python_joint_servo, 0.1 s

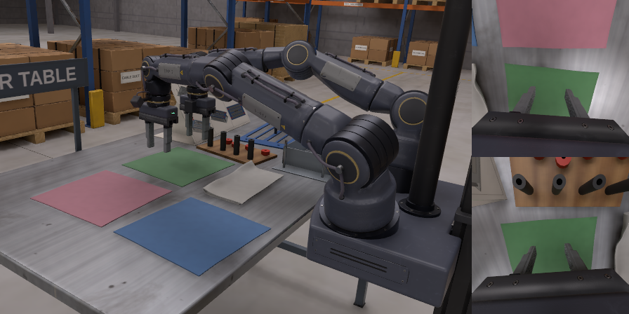R joints -11 75 6 27 -25 84 -72, 679 -88 87, -1 0 -100, -100 2 1, 54. L joints -11 76 8 24 -27 85 -75, 683 84 87, -1 0 -100, 100 -3 -1, 56. Torso joints 540. Base. Camera -175 986 491, 52 -79 -33, -83 -56 5
right.servo_j([-0.186, 1.301, 0.103, 0.472, -0.439, 1.470, -1.261])
right.gripper.move(0.054)
left.servo_j([-0.187, 1.328, 0.135, 0.422, -0.472, 1.491, -1.311])
left.gripper.move(0.056)
torso.move(0.540)
base.move(0.000, 0.000, 0.000)

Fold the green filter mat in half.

right.servo_j([-0.186, 1.299, 0.101, 0.481, -0.441, 1.454, -1.259])
right.gripper.move(0.057)
left.servo_j([-0.188, 1.341, 0.134, 0.396, -0.473, 1.499, -1.318])
